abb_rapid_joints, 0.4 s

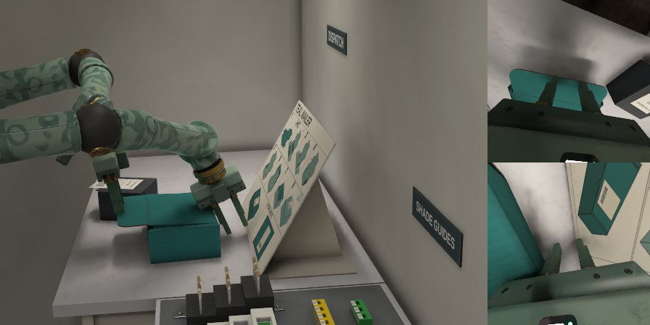R joints 105 -3 -122 49 -101 66 -50, 681 -22 28, 37 -1 -93, 93 -5 37, 30. L joints 111 14 -100 111 115 -96 123, 431 5 94, 18 -1 -98, 6 100 0, 40. Torso joints 269. Base. Camera 388 -1550 610, 20 94 -27, 98 -21 -3
T_ROB_R: MoveAbsJ [105.4,-3.4,-122.0,48.9,-101.2,66.4,-50.2], vmax, fine, tool0;
T_ROB_R: g_MoveTo 29.8;
T_ROB_L: MoveAbsJ [111.1,14.4,-100.4,111.0,115.5,-95.7,122.7], vmax, fine, tool0;
T_ROB_L: g_MoveTo 40.1;
Set_torso [269.3];
Set_base [0.0,0.0,0.0];

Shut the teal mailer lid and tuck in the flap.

T_ROB_R: MoveAbsJ [105.2,-3.3,-122.2,49.2,-101.7,65.7,-49.3], vmax, fine, tool0;
T_ROB_R: g_MoveTo 30.1;
T_ROB_L: MoveAbsJ [106.5,11.5,-103.2,109.7,108.9,-93.1,124.3], vmax, fine, tool0;
Set_base [0.0,-0.1,0.0];
